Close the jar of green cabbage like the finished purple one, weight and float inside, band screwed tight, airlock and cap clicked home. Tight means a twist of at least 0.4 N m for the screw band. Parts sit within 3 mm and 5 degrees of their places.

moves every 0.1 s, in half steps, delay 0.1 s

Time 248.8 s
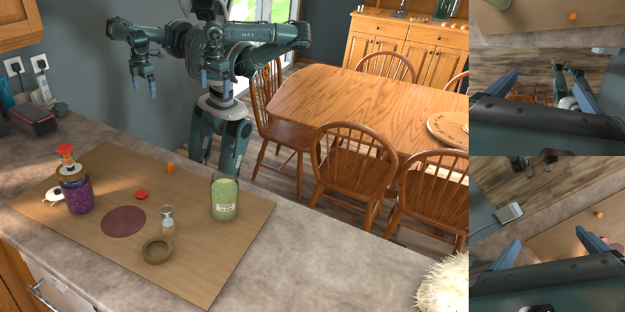C536 R409657587500600500570501428110e371613651 L480641552500600499430500571110e554592568

hold
B502501503
B505505512
B511510526
B517515539
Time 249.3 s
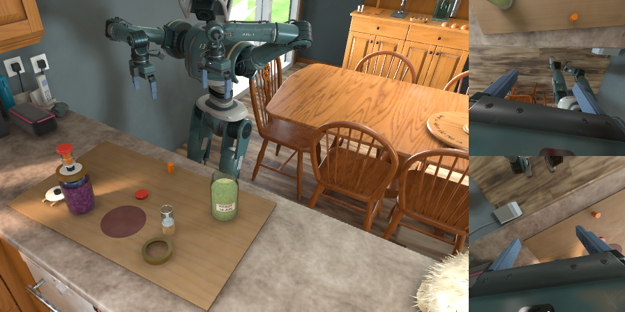C536 R410657584500600500571500430110e371613648 L482640551500600499428501570110e555592567

B522519550
B525523560
B529527569
B531530575
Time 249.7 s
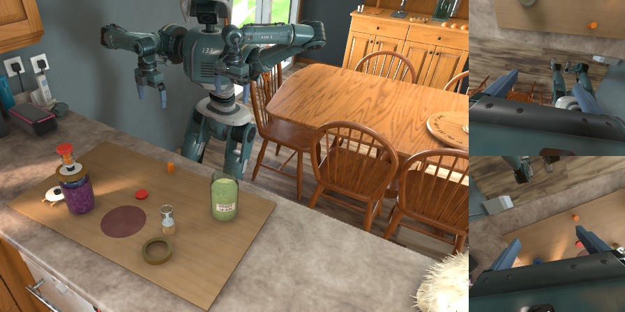C536 R422657562500600500581500441110e373613623 L499641540500600499419501558110e567592568

B533532578
B533532580
B533531579
B531530577
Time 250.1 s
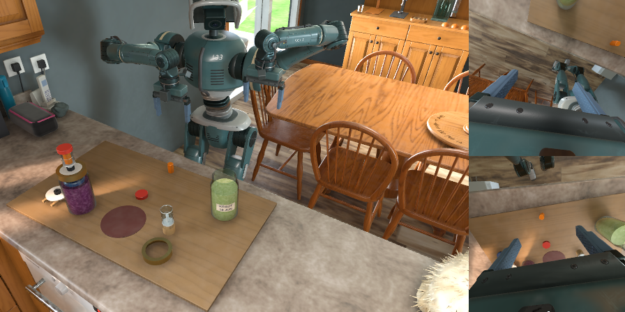C536 R447658533499600500592501461110e385613582 L527641529500600499408500538110e586592571

B529528571
B527526564
B523522555
B519517545
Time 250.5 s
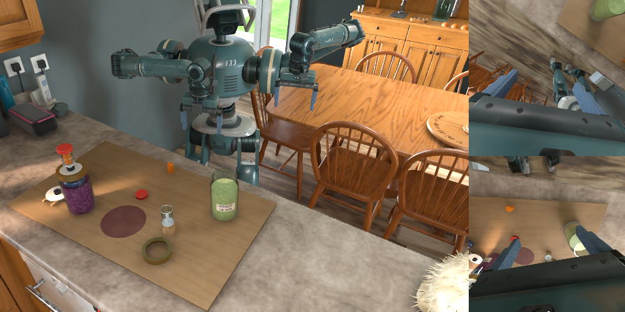C536 R476658511499600500598501482110e409613541 L555641525500600500402500517110e606592580

B514512533
B509507520
hold
hold
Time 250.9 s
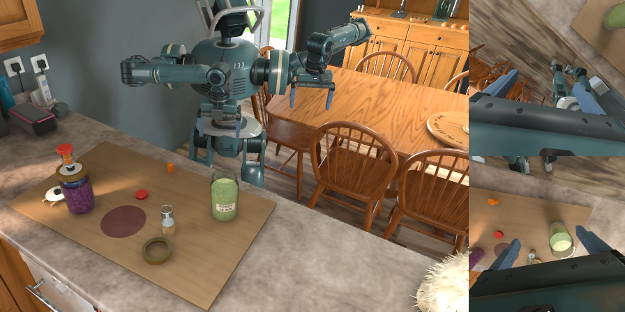C536 R486658506499600500599501489110e416613531 L564641524500600500401500511110e611592583

hold
hold
hold
hold
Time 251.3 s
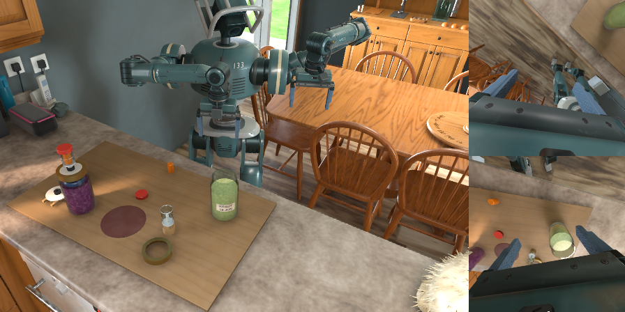C536 R486657507499600500599501488110e416613532 L563641525500600499401500511110e611592583

hold
R469510505500502500460
R436520507500504498460
R407530510500508498460
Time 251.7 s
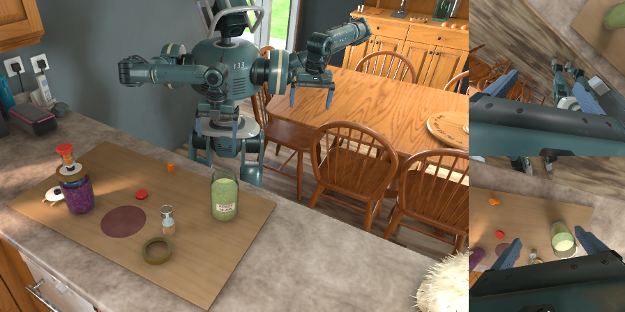C536 R482659507499600500599501487101e414613532 L563641525500600500401500511110e611592583

R394532512500512500460
R390534513500518502460
R390534513500524500463
R388532513500526500500e410520559
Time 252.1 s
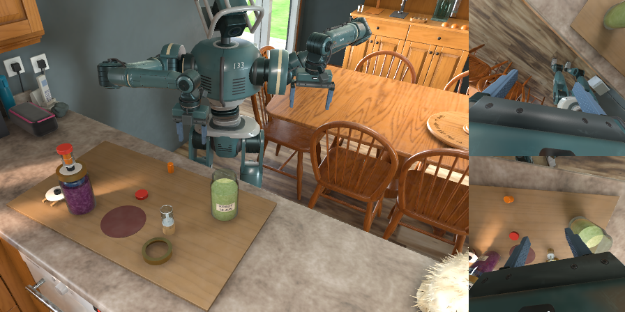C536 R458666509500600500597500475061e390620541 L563641525500600500401500511110e611592583

R386532512502528500500e417514567
R386530512502530500500e425522568
R386530512500530502500e428526575
R388530513500530502500e438522574
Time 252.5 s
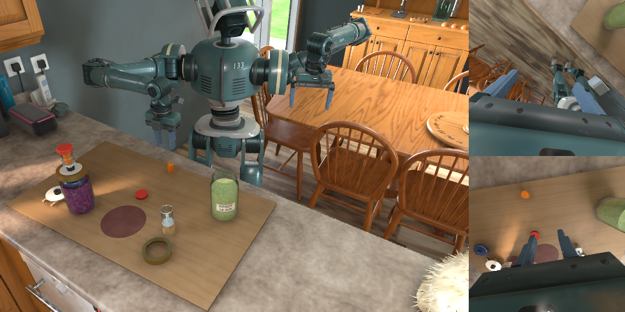C536 R434673512500600500590499455042e373624556 L563641525500600500401500511110e611592583

R388532515500530502500
R388532515502530500500
R386532512502530500500
R386530512500530502500
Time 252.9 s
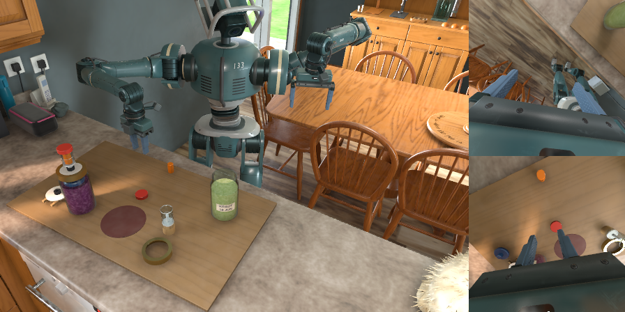C536 R414679514501600500579500439042e365628568 L563641525500600499401500511110e611592583

R386530512500530502500
R388532515500528500500
R386534512500530500500
R388534513500530502500
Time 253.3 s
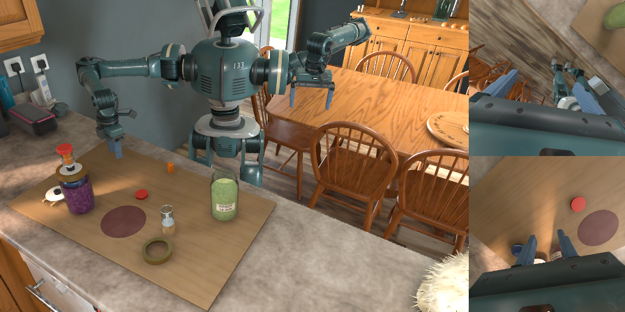C536 R390685517501600500565499424042e358632583 L563641525500600500401500511110e611592583

R388534513500528502500
R390536515500526502500
R390540515500524502500
R392544513500520500500
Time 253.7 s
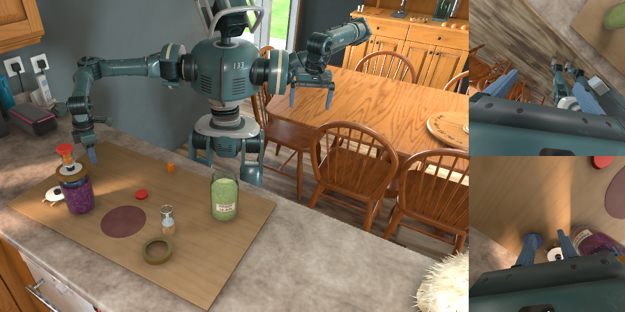C536 R367692519500600500548500412042e356635593 L563641525500600500401500511110e611592583

R401548511500514500500
R423548509500508502500e500502502
R450544505500504502500e499502496
R477528502e499502494
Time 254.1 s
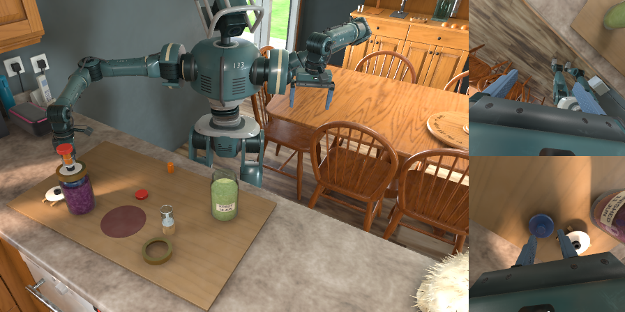C536 R348703521500600500540500408042e356636595 L563640525500600499401501511110e611592583

R494510501e498502498
R500500500e500498500
hold
R502502502
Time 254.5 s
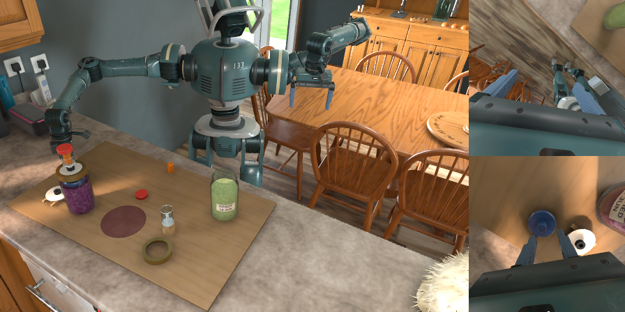C536 R347705521500600500540500408042e356637595 L563641525500600499401500511110e611592583

R506516511
R509528520
R507532517
R503528507
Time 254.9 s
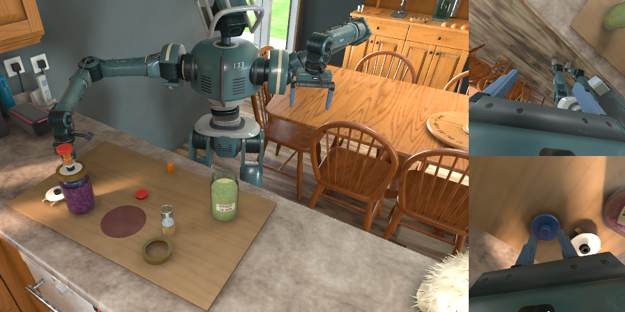C536 R348709524500600500540500408042e356637597 L563641525500600499401500511110e611592583

R500526500
R500520498
R500512500
hold
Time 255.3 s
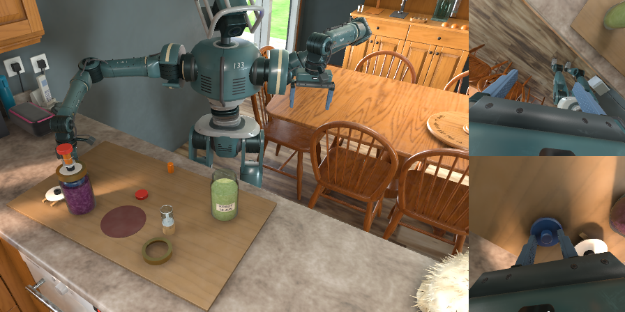C536 R348713524500600500540500408042e356638596 L563641525500600500401500511110e611592583

hold
hold
R500500500500500500475
hold
hold
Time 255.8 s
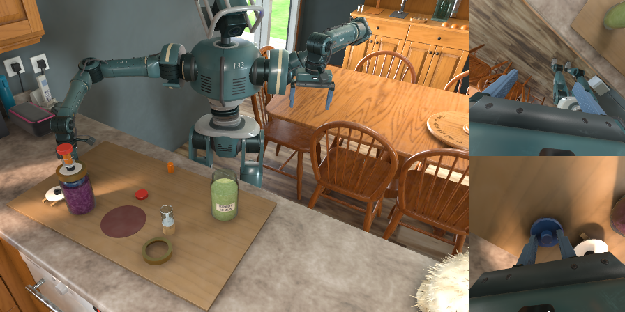C536 R348714524500600500540500408034e356638596 L563641525500600500401500511110e611592583

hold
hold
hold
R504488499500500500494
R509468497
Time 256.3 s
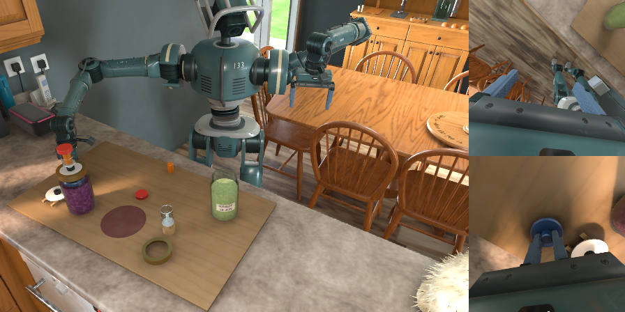C536 R349713524500600500540500408021e356638596 L563641525500600500401500511110e611592583

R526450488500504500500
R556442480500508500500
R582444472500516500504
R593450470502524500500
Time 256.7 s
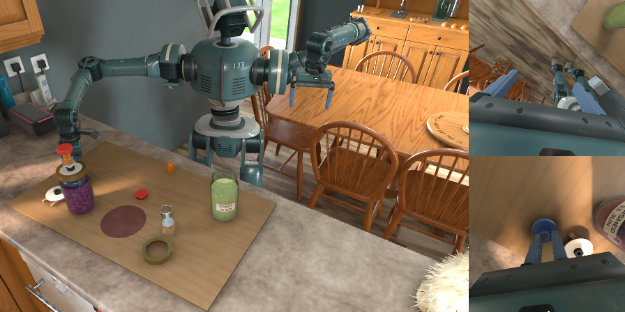C536 R356703521500600500536500407016e356637596 L563641525500600499401501511110e611592583

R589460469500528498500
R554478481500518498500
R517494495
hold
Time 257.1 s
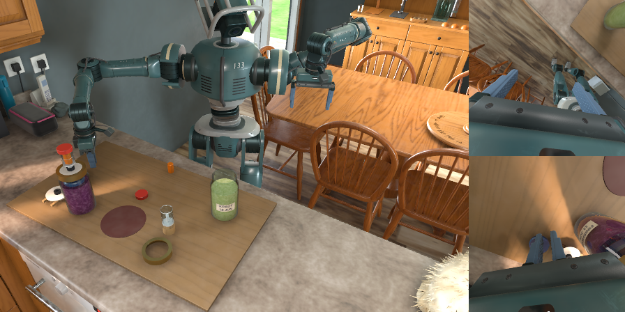C536 R371697517500600500522500402016e356636590 L563641525500600500401500511110e611592583

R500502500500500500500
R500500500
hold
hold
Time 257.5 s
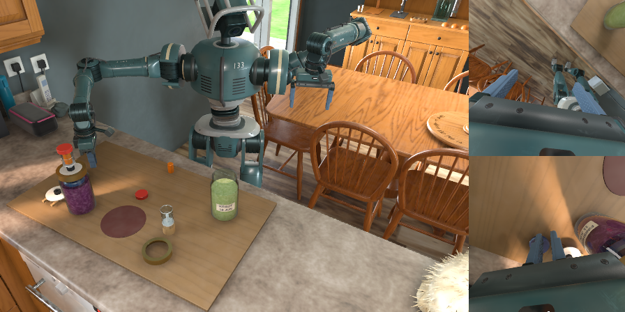C536 R371697517500600500522500402016e357636590 L563641525500600500401500511110e611592583

R476506508500500500526
R451512516
R429518524
R420520527
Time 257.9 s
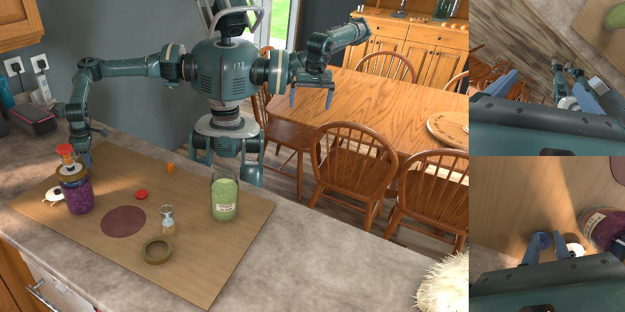C536 R364698519500600500522500402031e356636592 L563641525500600500401500511110e611592583

R433524523
R457524515
R478518508
hold
